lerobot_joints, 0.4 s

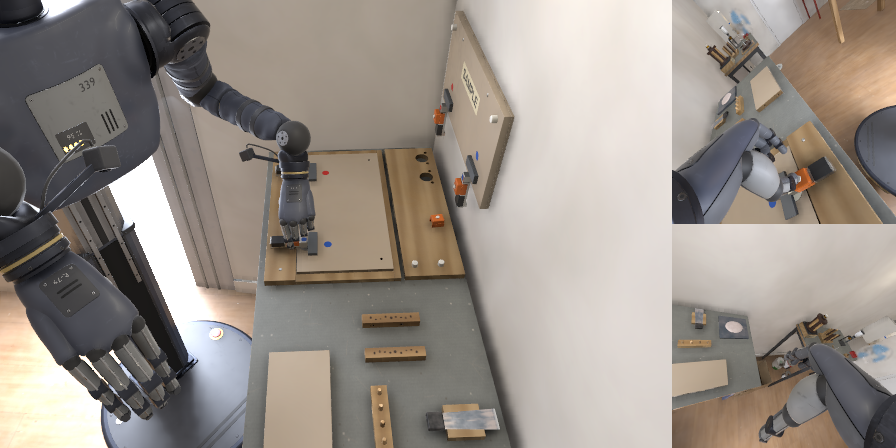R joints 81 50 -57 121 64 -100 61, 504 -192 1302, 0 0 -100, 100 0 0, 96, tips 15 -12 123, 21 106 124, 4 106 125, -13 107 122, -28 104 102. L joints -38 23 16 127 56 -68 -52, 270 269 935, 0 0 -100, -65 76 0, 19, tips 15 -23 124, 15 -71 125, 7 -44 70, -10 -40 62, -22 -40 56. Torso joints 885. Base. Camera 847 -263 1783, -44 53 -72, 77 63 -1
{"right_j1.pos": 81.3, "right_j2.pos": 49.9, "right_j3.pos": -57.1, "right_j4.pos": 121.5, "right_j5.pos": 63.7, "right_j6.pos": -99.9, "right_j7.pos": 60.9, "right_grip.pos": 100, "right_thumb_x.pos": 14.9, "right_thumb_y.pos": -12.0, "right_thumb_z.pos": 123.1, "right_index_x.pos": 21.1, "right_index_y.pos": 105.6, "right_index_z.pos": 124.2, "right_middle_x.pos": 3.9, "right_middle_y.pos": 106.3, "right_middle_z.pos": 125.3, "right_ring_x.pos": -12.5, "right_ring_y.pos": 106.7, "right_ring_z.pos": 121.6, "right_little_x.pos": -28.2, "right_little_y.pos": 104.3, "right_little_z.pos": 102.2, "left_j1.pos": -37.5, "left_j2.pos": 23.5, "left_j3.pos": 15.7, "left_j4.pos": 127.1, "left_j5.pos": 56.3, "left_j6.pos": -67.6, "left_j7.pos": -51.9, "left_grip.pos": 20, "left_thumb_x.pos": 14.7, "left_thumb_y.pos": -23.1, "left_thumb_z.pos": 123.8, "left_index_x.pos": 15.0, "left_index_y.pos": -70.8, "left_index_z.pos": 125.2, "left_middle_x.pos": 6.6, "left_middle_y.pos": -44.1, "left_middle_z.pos": 70.3, "left_ring_x.pos": -9.7, "left_ring_y.pos": -40.3, "left_ring_z.pos": 61.9, "left_little_x.pos": -21.5, "left_little_y.pos": -39.7, "left_little_z.pos": 56.1, "t1.pos": 885.1, "forward.pos": 0.0, "left.pos": 0.0, "turn_left.pos": 0.0}

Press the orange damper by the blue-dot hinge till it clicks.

{"right_j1.pos": 81.2, "right_j2.pos": 49.5, "right_j3.pos": -57.4, "right_j4.pos": 121.0, "right_j5.pos": 63.5, "right_j6.pos": -99.9, "right_j7.pos": 60.8, "right_grip.pos": 100, "right_thumb_x.pos": 14.9, "right_thumb_y.pos": -12.0, "right_thumb_z.pos": 123.1, "right_index_x.pos": 21.1, "right_index_y.pos": 105.6, "right_index_z.pos": 124.3, "right_middle_x.pos": 3.9, "right_middle_y.pos": 106.3, "right_middle_z.pos": 125.3, "right_ring_x.pos": -12.6, "right_ring_y.pos": 106.7, "right_ring_z.pos": 121.6, "right_little_x.pos": -28.2, "right_little_y.pos": 104.3, "right_little_z.pos": 102.2, "left_j1.pos": -36.5, "left_j2.pos": 22.3, "left_j3.pos": 14.5, "left_j4.pos": 123.5, "left_j5.pos": 55.8, "left_j6.pos": -66.2, "left_j7.pos": -54.5, "left_grip.pos": 20, "left_thumb_x.pos": 14.9, "left_thumb_y.pos": -22.8, "left_thumb_z.pos": 123.9, "left_index_x.pos": 15.0, "left_index_y.pos": -70.2, "left_index_z.pos": 125.1, "left_middle_x.pos": 6.1, "left_middle_y.pos": -43.7, "left_middle_z.pos": 74.2, "left_ring_x.pos": -9.7, "left_ring_y.pos": -40.3, "left_ring_z.pos": 65.0, "left_little_x.pos": -22.0, "left_little_y.pos": -40.2, "left_little_z.pos": 57.6, "t1.pos": 885.6, "forward.pos": -0.1, "left.pos": 0.0, "turn_left.pos": 0.0}
